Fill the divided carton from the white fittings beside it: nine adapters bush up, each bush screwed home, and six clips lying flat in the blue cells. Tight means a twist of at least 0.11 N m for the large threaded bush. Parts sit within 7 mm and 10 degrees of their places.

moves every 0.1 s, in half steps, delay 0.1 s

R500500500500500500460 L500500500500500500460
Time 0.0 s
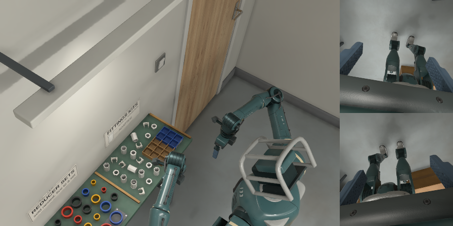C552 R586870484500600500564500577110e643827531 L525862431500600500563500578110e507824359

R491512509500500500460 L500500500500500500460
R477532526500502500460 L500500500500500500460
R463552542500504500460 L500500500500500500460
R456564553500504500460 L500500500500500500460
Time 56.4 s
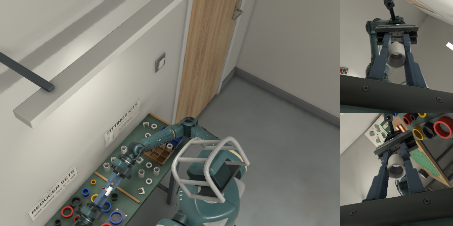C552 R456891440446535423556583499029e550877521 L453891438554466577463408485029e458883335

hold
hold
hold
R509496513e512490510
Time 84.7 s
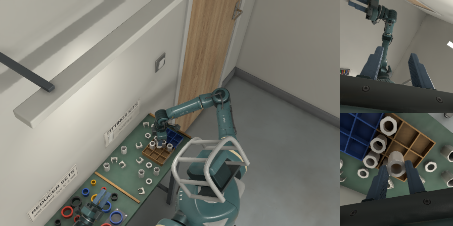C552 R515917523500600500517500401030e585836534 L453891438554466577465408483045e459884335

hold
R500502500
R502514499500498500500
R501530497
R501544497498498501500
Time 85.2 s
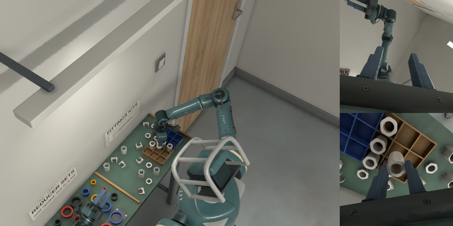C552 R515921522500600500518500402030e584838534 L453891438554466577465408483045e459884335

R500550500e496538505
R500546500
R501538502500500500500
R500524500
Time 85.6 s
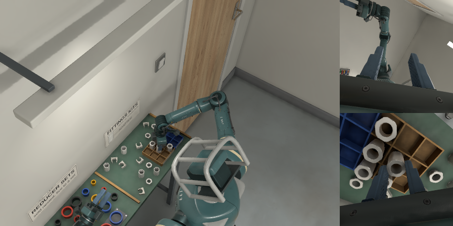C552 R515931522500600499518499402030e582844535 L453891438554466577465408483045e459884335

R499512498500500500510
R500502500500500500509
hold
hold
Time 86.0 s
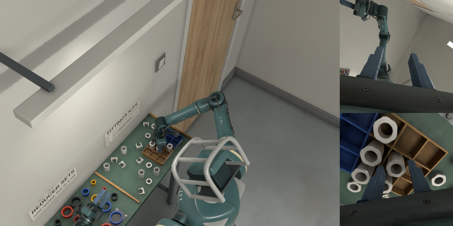C552 R515932522500600499518499402039e582845535 L453891438554466577465408483045e459884335

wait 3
R500484500
R500470500
R499464498
R500470500500492500500
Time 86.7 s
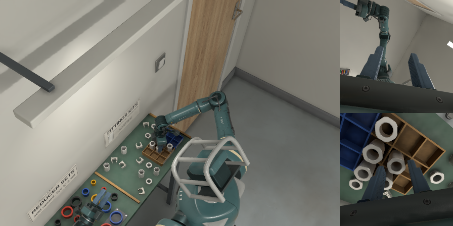C552 R515928522500600499518499402039e584843535 L453891438554466577465408483045e459884335

R500480500500456500500
R500494500500420500500e497494499
R500500500500404500500
R500500500500398500500
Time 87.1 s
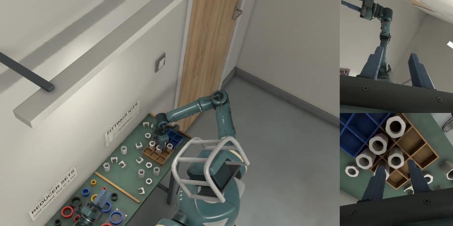C552 R515924522500600499556499417039e584841535 L453891438554466577465408483045e459884335

R500500500500396500500
R496502497500404500500
R471502488503432501500e467496497
R442502476505460502500e437488492
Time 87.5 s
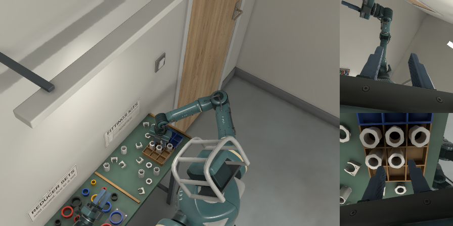C552 R514925522500600500597500475039e581842535 L453891438554466577465408483045e459884335

R420502468510470502500
R408502463513468502500
R403502461513466502500
R402502459511466503500
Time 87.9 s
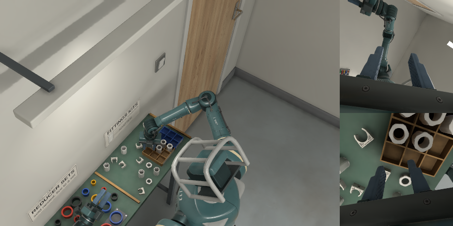C552 R496925514498600507600502501039e561841530 L453891438554466577465408483045e459884335

R402502459511466503500
R402502459513466502500
R402504459514466504500
R402502459512466505500
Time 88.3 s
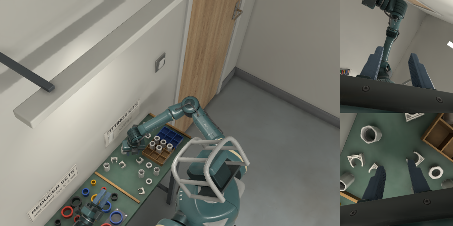C552 R474926505494599515596502527039e541844520 L453891438554466577465408483045e459884335

R404502460511466503500
R405502462513468502500
R416502465511472503500
R431500473508476503500
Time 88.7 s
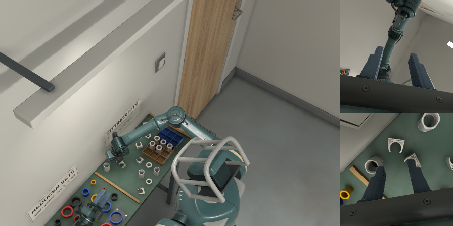C552 R453926496487597521587501550039e526848506 L453891438554466577465408483045e459884335

R461500487505486502500
hold
hold
R501500502
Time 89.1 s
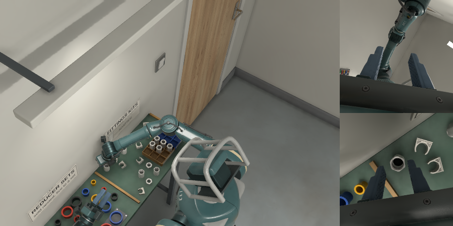C552 R446926494485596523582500557039e523849502 L453891438554466577465408483045e459884335

hold
hold
R498518501500504500500
R499536503500508500500
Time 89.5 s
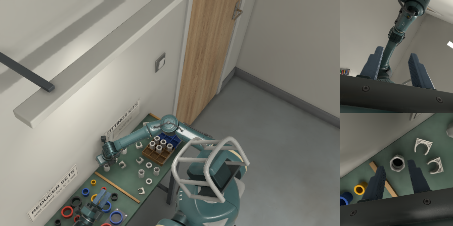C552 R446928494485596523583500556039e523850501 L453891438554466577465408483045e459884335

R501546502
R498540501501504502485
R500524500
R500506500500500500500
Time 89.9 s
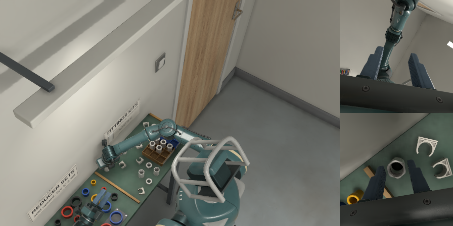C552 R446936494485596524585500553030e522855500 L453891438554466577465408483045e459884335

hold
hold
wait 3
R501468497498500501500
R503440492495500503500e511456521
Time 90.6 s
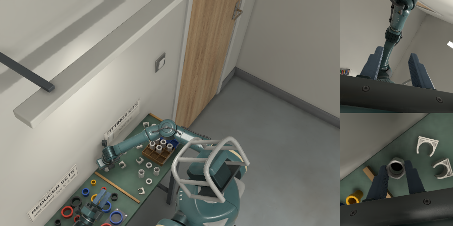C552 R446935494485596523584500554029e523854500 L453891438554466577465408483045e459884335

R508432477485500510500e526450536
R513440461475500518500
R514450454472500519500
R514458450470500520500
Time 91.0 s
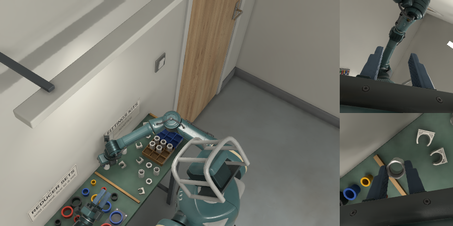C552 R448921488476596511584515553029e530845509 L453891438554466577465408483045e459884335

R514462450468500521500
R515464451470500520500
R517464450470500520500
R515464451470498520500
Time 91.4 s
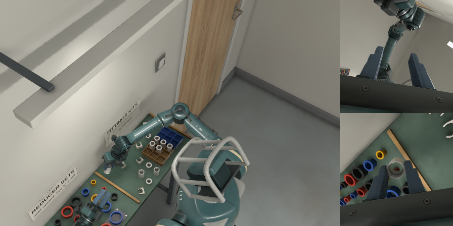C552 R452912477461591490579539546029e539844518 L453891438554466577465408483045e459884335

R515462451470498520500
R515462451470500520500
R515460451468500521500
R516460453468500521500
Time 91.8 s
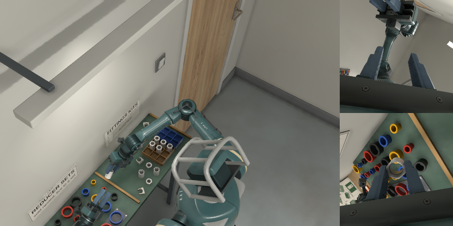C552 R455904466447579469571561535029e547847524 L453891438554466577465408483045e459884335

R518460452470500520500
R515460451470500520500e526514516
R516460453470498520500
R517460455470498520500
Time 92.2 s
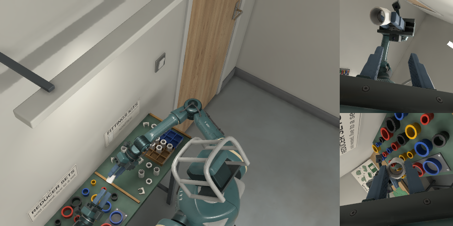C552 R459895456436561453560578519029e554851528 L453891438554466577465408483045e459884335

R515464460474500518500
R513470468479500516500
R506482481489500508500
hold
